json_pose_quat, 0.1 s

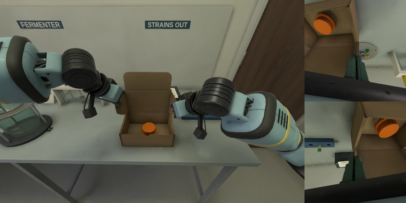R 572 -101 969, 63 21 -75, -34 94 -2, 2. L 586 137 997, 49 -17 -86, 37 93 3, 2. Base. Head 0 36. Camera 218 0 1275, 81 0 -59, 0 -100 0
{"right": {"position": [0.572, -0.101, 0.969], "rotation": [0.351, -0.164, 0.920, 0.052], "gripper": 0.002}, "left": {"position": [0.586, 0.137, 0.997], "rotation": [0.265, 0.185, 0.946, -0.038], "gripper": 0.002}, "base": [0.000, 0.000, 0.000], "head": [0.003, 0.629]}

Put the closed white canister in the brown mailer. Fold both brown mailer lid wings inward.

{"right": {"position": [0.566, -0.082, 0.965], "rotation": [0.373, -0.032, 0.927, 0.008], "gripper": 0.003}, "left": {"position": [0.580, 0.121, 0.996], "rotation": [0.286, 0.045, 0.957, -0.009], "gripper": 0.003}}
